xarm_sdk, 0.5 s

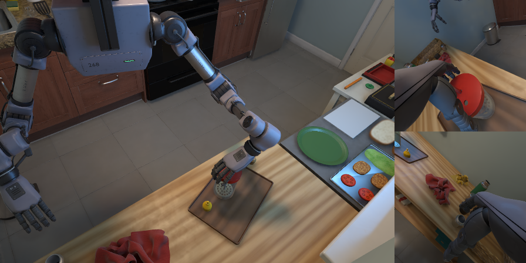R 440 -300 199, 0 0 -100, 86 50 0, 96, tips 15 -12 123, 26 105 124, 5 106 125, -16 106 122, -40 102 103. L 439 358 157, 0 1 -100, -7 100 1, 96, tips 15 17 120, 27 -112 120, 5 -112 123, -17 -111 119, -40 -103 103. Base. Camera 927 12 998, -63 25 -74, 30 95 7
right.set_servo_cartesian([440.3, -299.9, 198.6, -180.0, 0.0, 120.2])
right.set_gripper_position(850)
right.move_thumb(15.0, -12.1, 123.0)
right.move_index(25.9, 105.5, 124.4)
right.move_middle(5.0, 106.4, 125.3)
right.move_ring(-16.1, 106.2, 121.7)
right.move_little(-39.7, 102.0, 103.2)
left.set_servo_cartesian([439.5, 358.1, 156.5, 179.5, -0.1, -176.0])
left.set_gripper_position(850)
left.move_thumb(15.2, 17.4, 120.4)
left.move_index(26.7, -112.3, 120.1)
left.move_middle(5.0, -111.7, 122.6)
left.move_ring(-16.6, -111.4, 119.1)
left.move_little(-39.9, -103.0, 102.5)
base.move(0.0, 0.0, 0.0)

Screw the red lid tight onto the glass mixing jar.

right.set_servo_cartesian([439.7, -299.5, 198.2, -180.0, 0.0, 120.2])
right.move_thumb(15.0, -12.0, 123.1)
right.move_index(25.9, 105.4, 124.4)
right.move_middle(5.0, 106.3, 125.3)
right.move_ring(-16.1, 106.1, 121.8)
left.set_servo_cartesian([438.8, 358.3, 160.3, 179.6, -0.1, -115.2])
left.move_thumb(14.9, 17.9, 119.9)
left.move_index(26.6, -110.8, 121.6)
left.move_middle(5.0, -110.9, 123.0)
left.move_ring(-16.5, -111.3, 119.3)
left.move_little(-40.8, -104.5, 100.8)
